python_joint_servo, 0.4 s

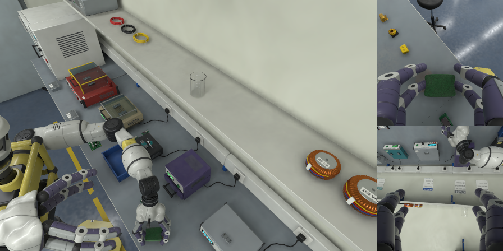R joints 132 58 -60 113 -84 97 131, 539 -363 683, 84 23 -50, -31 95 -8, 202, tips 29 -117 235, 29 116 235, -29 116 235, -29 -116 235. L joints 91 -2 -88 74 -75 68 -121, 644 -295 39, -11 -45 -88, -97 25 0, 78, tips 29 52 235, 29 -52 234, -29 -51 234, -29 53 235. Torso joints 568. Camera 733 -704 1350, 18 66 -73, 97 -26 0
right.servo_j([2.309, 1.019, -1.042, 1.980, -1.466, 1.696, 2.291])
right.gripper.move(0.202)
right.move_thumb(0.029, -0.117, 0.235)
right.move_index(0.029, 0.116, 0.235)
right.move_middle(-0.029, 0.116, 0.235)
right.move_ring(-0.029, -0.116, 0.235)
left.servo_j([1.594, -0.031, -1.537, 1.285, -1.315, 1.187, -2.116])
left.gripper.move(0.078)
left.move_thumb(0.029, 0.052, 0.235)
left.move_index(0.029, -0.052, 0.234)
left.move_middle(-0.029, -0.051, 0.234)
left.move_ring(-0.029, 0.053, 0.235)
torso.move(0.568)

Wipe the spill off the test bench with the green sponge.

left.servo_j([1.574, -0.124, -1.510, 0.998, -1.281, 1.255, -2.308])
left.move_index(0.029, -0.052, 0.235)
left.move_middle(-0.029, -0.046, 0.234)
left.move_ring(-0.029, 0.050, 0.235)
